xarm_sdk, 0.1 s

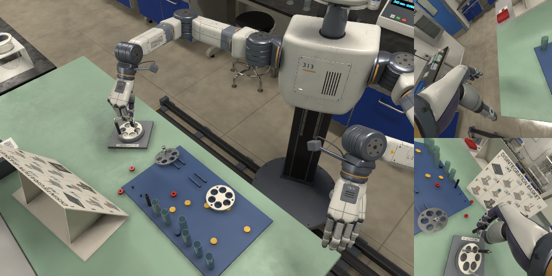R 392 -606 181, 1 0 -100, 100 -1 1, 2, tips 15 38 124, 24 55 125, 6 56 125, -10 41 59, -21 38 54. L 608 112 230, 0 0 -100, -100 0 0, 96, tips 15 12 123, 21 -106 124, 4 -106 125, -13 -107 122, -28 -104 102. Base. Camera 1084 14 1008, -61 -28 -74, -37 93 -6
right.set_servo_cartesian([391.6, -605.8, 181.2, 179.6, 0.0, 89.6])
right.set_gripper_position(22)
right.move_thumb(14.5, 38.1, 124.2)
right.move_index(24.2, 55.2, 125.4)
right.move_middle(6.4, 55.9, 125.1)
right.move_ring(-9.5, 41.3, 58.6)
right.move_little(-20.6, 38.4, 54.1)
left.set_servo_cartesian([608.1, 112.0, 230.4, 180.0, -0.1, -89.9])
left.set_gripper_position(850)
left.move_thumb(15.1, 12.0, 123.1)
left.move_index(21.1, -105.7, 124.2)
left.move_middle(4.0, -106.2, 125.3)
left.move_ring(-12.5, -106.9, 121.5)
left.move_little(-28.1, -104.4, 102.2)
base.move(0.0, 0.0, 0.0)

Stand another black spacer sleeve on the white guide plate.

right.set_servo_cartesian([353.1, -629.3, 181.6, 179.9, -0.1, 89.7])
right.set_gripper_position(0)
right.move_thumb(15.6, 46.7, 121.3)
right.move_index(22.9, 50.4, 123.6)
right.move_middle(6.1, 52.2, 123.5)
right.move_ring(-9.7, 41.5, 58.2)
right.move_little(-20.1, 38.4, 54.3)
left.set_servo_cartesian([608.3, 112.0, 229.9, 180.0, 0.0, -89.9])
